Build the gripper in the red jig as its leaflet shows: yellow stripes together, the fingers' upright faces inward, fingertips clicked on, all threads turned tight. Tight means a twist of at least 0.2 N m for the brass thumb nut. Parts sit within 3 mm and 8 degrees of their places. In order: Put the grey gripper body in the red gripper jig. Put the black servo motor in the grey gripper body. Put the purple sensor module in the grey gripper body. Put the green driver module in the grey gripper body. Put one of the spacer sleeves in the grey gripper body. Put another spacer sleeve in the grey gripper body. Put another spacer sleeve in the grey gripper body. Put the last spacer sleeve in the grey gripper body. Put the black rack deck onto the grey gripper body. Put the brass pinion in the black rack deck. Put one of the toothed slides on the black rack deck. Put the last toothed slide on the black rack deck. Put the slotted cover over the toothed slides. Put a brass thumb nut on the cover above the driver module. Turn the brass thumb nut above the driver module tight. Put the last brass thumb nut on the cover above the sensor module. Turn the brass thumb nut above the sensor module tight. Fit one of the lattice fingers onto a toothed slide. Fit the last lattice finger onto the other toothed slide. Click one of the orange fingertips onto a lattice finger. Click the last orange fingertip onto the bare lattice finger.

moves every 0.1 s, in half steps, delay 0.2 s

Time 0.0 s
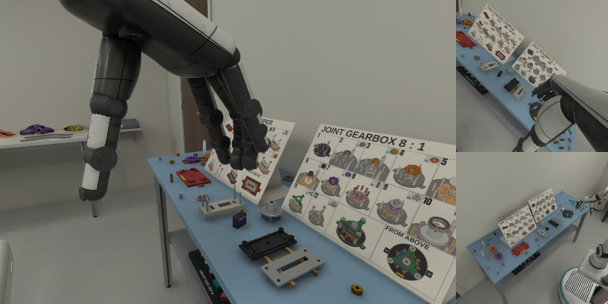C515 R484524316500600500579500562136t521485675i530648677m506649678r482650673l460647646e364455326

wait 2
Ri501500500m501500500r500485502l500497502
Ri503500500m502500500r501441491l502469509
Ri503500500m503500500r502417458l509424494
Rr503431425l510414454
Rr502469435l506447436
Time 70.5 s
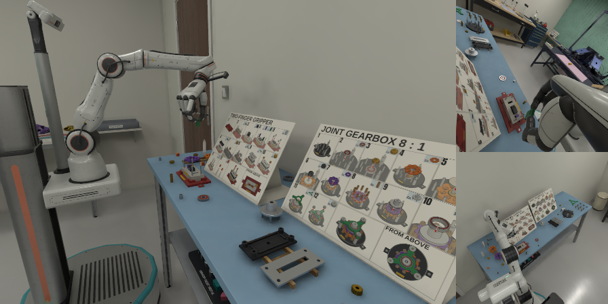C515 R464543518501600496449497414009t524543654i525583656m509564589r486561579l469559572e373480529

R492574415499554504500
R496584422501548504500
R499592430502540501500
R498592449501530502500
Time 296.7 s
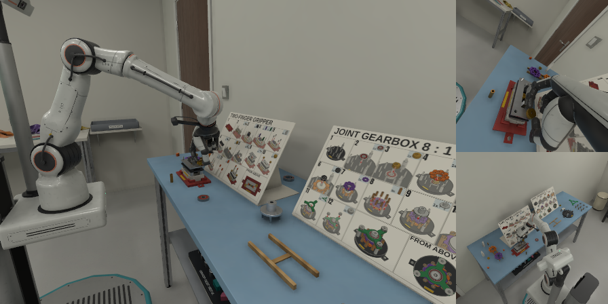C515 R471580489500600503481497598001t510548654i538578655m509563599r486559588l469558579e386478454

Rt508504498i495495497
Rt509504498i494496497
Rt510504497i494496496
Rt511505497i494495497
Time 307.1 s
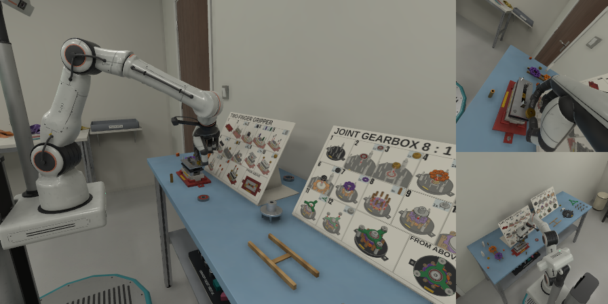C515 R471580489500600503481497598006t517545655i530581657m509563599r486559588l469558579e386478454

Rt503498500i499503500
Rt502495500i499506500
Rt500495500i501505500
Rt494499500i505502500
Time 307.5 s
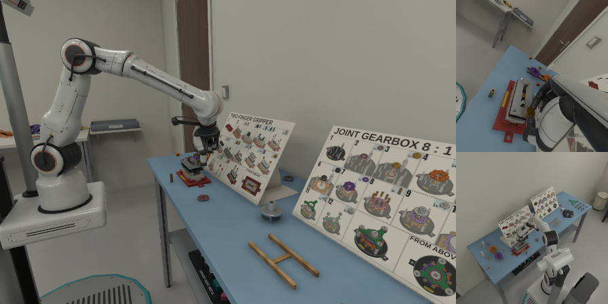C515 R471580489500600503481497598009t523542655i526583656m509563599r486559588l469558579e386478454

Rt489503500i511498500
Rt486506500i512495500
Rt491506500i509494500
Rt498507499i502493499
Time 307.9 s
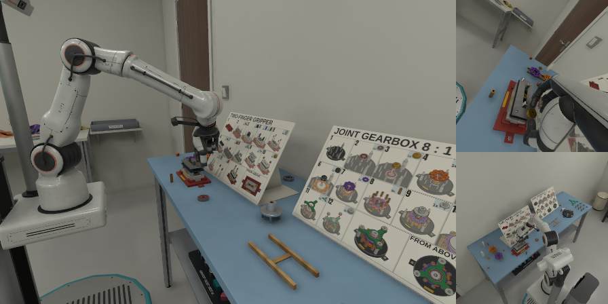C515 R471580489500600503481497598013t517540655i532587656m509563599r486559588l469558579e386478454

R498500499t504508499i496492498
Rt506509498i494491497
Rt506506499
Rt507505498i496494497
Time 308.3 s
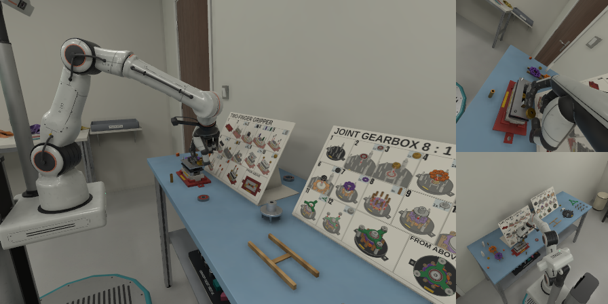C515 R471580489500600503481497598002t510548654i539579656m509563599r486559588l469558579e386478454

Rt508504498i496495497
Rt509504498i495495497
Rt510504498i494496497
Rt511505497i494496496
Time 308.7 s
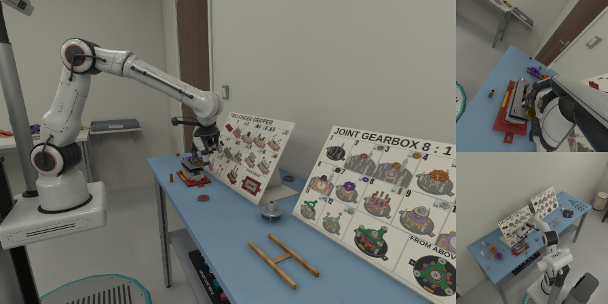C515 R471580489500600503481497598002t511548655i537579656m509563599r486559588l469558579e386478454

Rt510505497i494495497
Rt509506497
Rt508507497i498494497
Rt504499500i498502500
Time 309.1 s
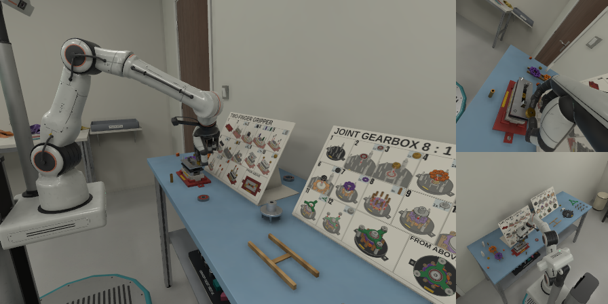C515 R471580489500600503481497598007t519544655i529582656m509563599r486559588l469558579e386478454

Rt502496500i499505500
Rt501496500i500505501
Rt497498499i504503500
Rt491501500i509499500
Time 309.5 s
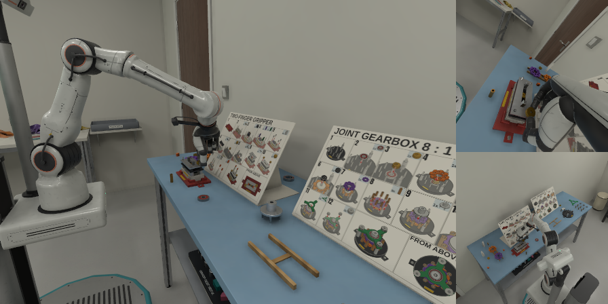C515 R471580489500600503481497598012t523541655i526586656m509563599r486559588l469558579e386479454

Rt487504500i512496500
Rt488506500i510495500
Rt495506499i505494499
Rt502508499i499492498
